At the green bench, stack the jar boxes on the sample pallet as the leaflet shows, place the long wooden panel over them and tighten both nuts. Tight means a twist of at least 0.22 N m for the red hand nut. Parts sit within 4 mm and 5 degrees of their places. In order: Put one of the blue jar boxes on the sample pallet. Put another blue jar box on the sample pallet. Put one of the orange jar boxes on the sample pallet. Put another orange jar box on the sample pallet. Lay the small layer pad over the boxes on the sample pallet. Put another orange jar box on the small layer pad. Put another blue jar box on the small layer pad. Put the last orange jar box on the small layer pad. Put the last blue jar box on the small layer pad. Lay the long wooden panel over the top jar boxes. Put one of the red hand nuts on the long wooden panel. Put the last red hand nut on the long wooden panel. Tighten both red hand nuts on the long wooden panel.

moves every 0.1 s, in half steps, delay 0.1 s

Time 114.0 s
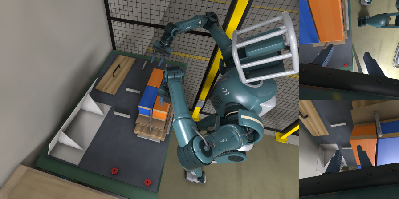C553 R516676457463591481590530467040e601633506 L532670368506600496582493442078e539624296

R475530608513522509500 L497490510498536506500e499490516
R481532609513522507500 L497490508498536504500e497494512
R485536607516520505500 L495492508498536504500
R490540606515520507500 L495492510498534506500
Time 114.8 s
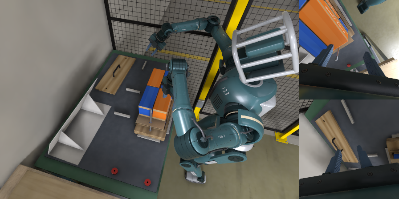C553 R509692504453587513573547449040e609642512 L531665372495600492540495409078e537622302

R502548602516520505500e504514504 L495492510500534506500
R504548603516520503500e500520504 L497490512500534506500
R504548603516520503500 L495490512502536506500
R504550601514518501500 L497492510502536506500
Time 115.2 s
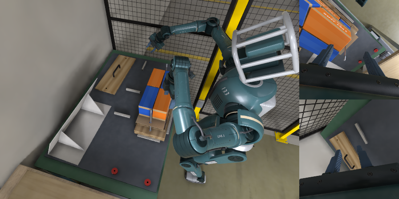C553 R510703530455583532562556445040e609647513 L529663375487599495512496401078e536622304

R504550599514516501500 L497490510502536506500
R505548591510510501500 L495490512502536506500e502498502
R506544581504506500500 L497490512502534504500
R503532558 L497490512502534504500
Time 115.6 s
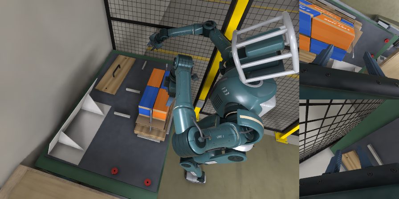C553 R511713548458580543557560444040e606651513 L529661377483599499488497401078e536622304

R501520534 L497490512502536506500
R499508514 L497490512504536506500
R500502504 L497492512504536504500
L497492512504534504500
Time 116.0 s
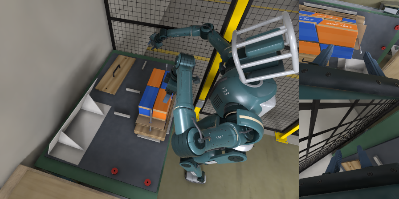C553 R512718557458580543556560444040e604654512 L528659379480598506462498408078e535623303

L497490512504534504500
L499490512504536504500e500504494
L499490512504536502500
L499490512506536502500
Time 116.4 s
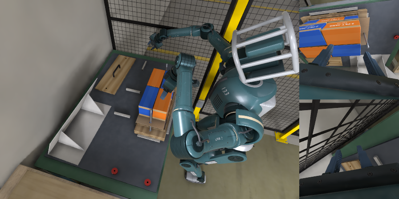C553 R512718557458580543556560444040e604654512 L528657382479597514438498421078e535625302

L499492514506534502500
L499492512504532502500
L499492510504528502500
L499494508504520502500
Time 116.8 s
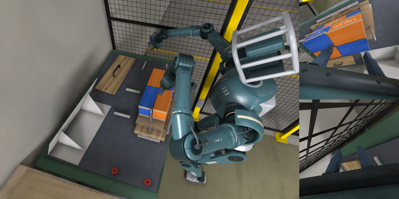C553 R512718557458580543556560444040e604654512 L528655385483596523418500442078e534628302

L500496504502514502500
L500498502
hold
hold
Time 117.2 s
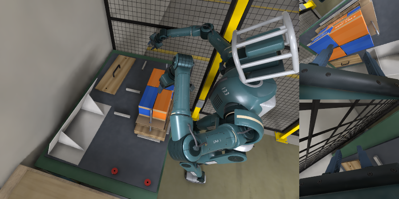C553 R512718557458580543556560444040e604654512 L528654386484595526414499449078e533629302

B500499504
B499497514
B499494530
B498492545
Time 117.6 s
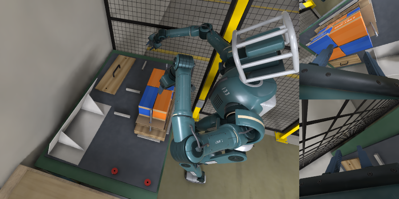C553 R505718553456580542559560446040e599654512 L528654382483595525416499445078e538629299

B498489557
B498487565
B498486570
B498487570
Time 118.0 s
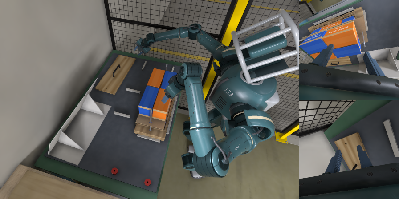C553 R480718535450580534567560456040e583654511 L531654370479595522426499433078e551629291

B498488566
B498489558
B498491547
B499493534
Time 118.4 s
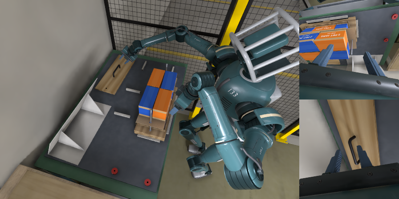C553 R456718509445580524574560470040e561654504 L537654357475595518440499420078e573629282

B500496518
hold
hold
hold
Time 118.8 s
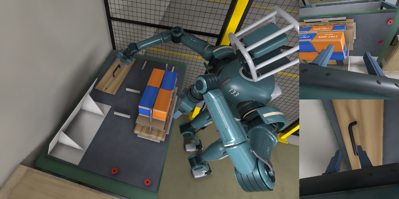C553 R451718502444580521575560473040e554654501 L539654354474595517444499417078e580629281

hold
hold
R500508496
R501518492
R498524494
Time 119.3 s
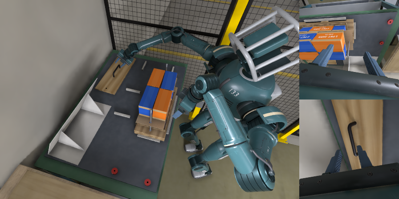C553 R451719502443580521575560473040e554655501 L539654354474595516444499417078e580629281

R498522498500498500500
R500512500
hold
hold
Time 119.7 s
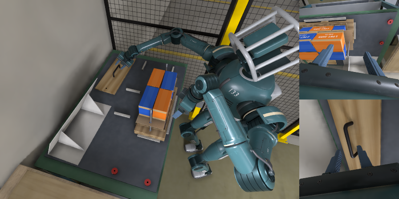C553 R451723501443580521575560474040e553656501 L539654354474595516444499417078e580629281

R496508502
R490516503
R479526506
R475534508500502500500
R473538510
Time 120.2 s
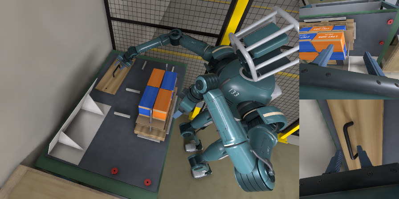C553 R448726502443580521575560474040e551658498 L539654354474595516444499417078e580629281

R473536508
R479528506
R486518505
R494508504
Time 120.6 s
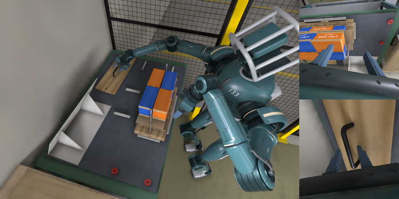C553 R443734504444580521575560473040e545665491 L539654354474595516444499417078e580629281

hold
R500500502
R500500502500500500460
hold
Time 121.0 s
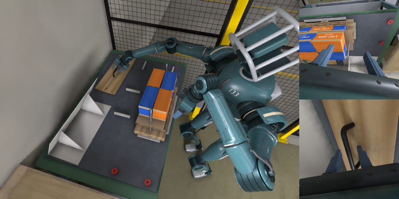C553 R442735504443580521575560473040e545667490 L539654354474595516444499417078e580629281

hold
hold
hold
hold
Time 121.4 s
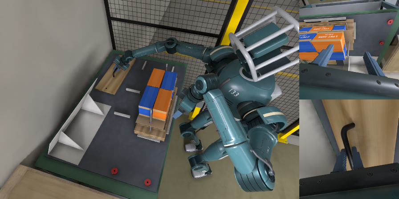C553 R442735504444580521575560473012e545667490 L539654354474595516444499417078e580629281

hold
hold
R500486500
R500472500
R504446494
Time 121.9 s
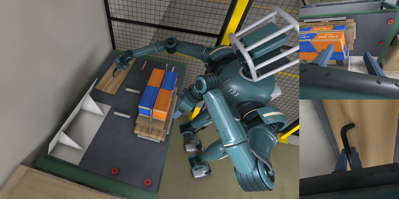C553 R442734504444580521575560473012e545666490 L539654354475595516444499417078e580629281

R513426483
R529418468500498502500
R540420453
R549424444
